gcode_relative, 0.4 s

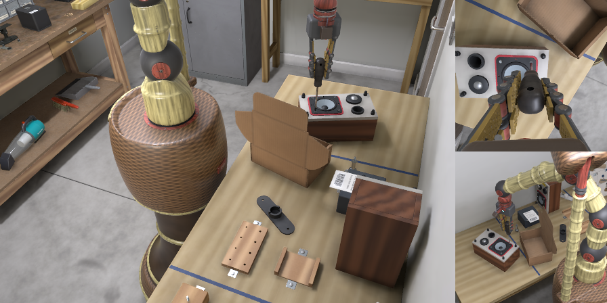R 453 245 266, 0 -1 -100, -90 -45 1, 29. Base. Camera 692 -876 935, -35 66 -66, 91 41 -7

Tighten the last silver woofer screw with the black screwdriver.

G91 G1 X-2.6 Y-2.5 Z0.5 A0.3 B0.0 C51.8 S20.8
